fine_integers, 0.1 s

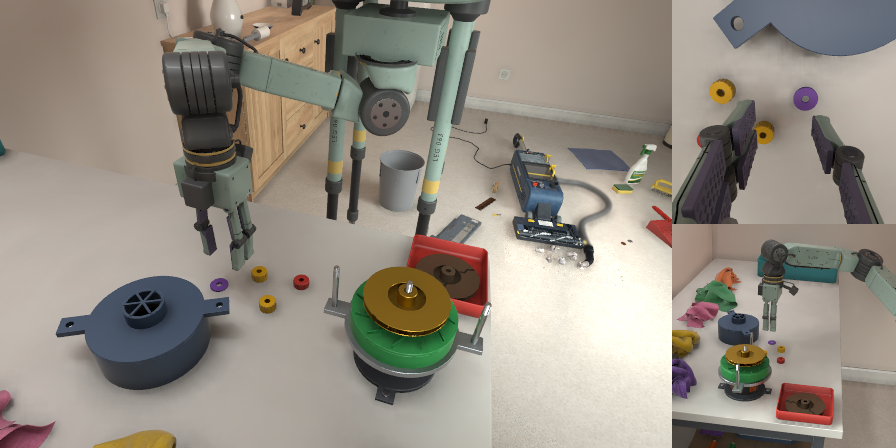R 711 -116 93, 0 1 -100, -3 -100 -1, 45. Base. Camera 1104 176 489, -77 -23 -59, -32 95 4
71136,-11582,9291,-31349,514,-29,4548,0,0,0

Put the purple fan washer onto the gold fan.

70953,-13994,5391,-31393,496,-17,4549,6,-1,-1
